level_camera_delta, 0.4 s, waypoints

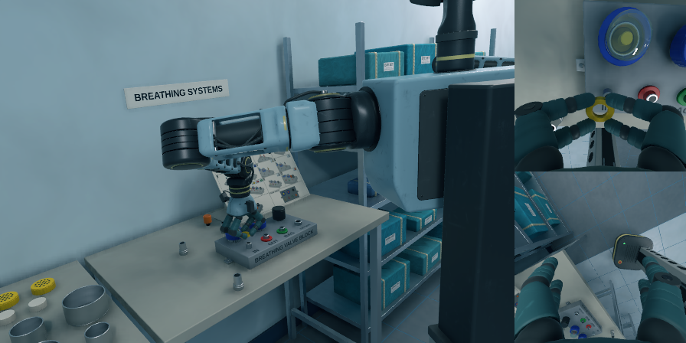R 547 231 1085, 0 100 0, 26 0 -97, 112, tips 19 -66 131, 19 66 131, -19 66 131, -19 -66 131. L -77 450 963, 0 100 -1, 73 1 68, 11, tips 19 13 108, 19 -14 108, -19 -13 108, -19 13 108. Base. Camera 525, -2 25 97, 100 9 0

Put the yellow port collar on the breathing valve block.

R500500499500500500500 L509496510500502500489t500499499i500502498m500502498r500498498 B500500500
